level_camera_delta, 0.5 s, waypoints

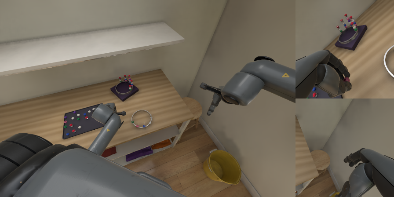R 306 427 309, 0 100 0, 61 0 79, 96, tips 17 -13 122, 29 106 123, 6 107 125, -18 107 121. L -212 629 370, -1 100 0, 25 1 -97, 8, tips 16 -33 124, 25 -59 125, 6 -58 125, -13 -41 60. Camera 1501, 0 78 63, 100 0 0

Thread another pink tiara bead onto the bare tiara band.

R499500501500500500500 L647487487501490499492t501493498i500504499m500503498r500500500
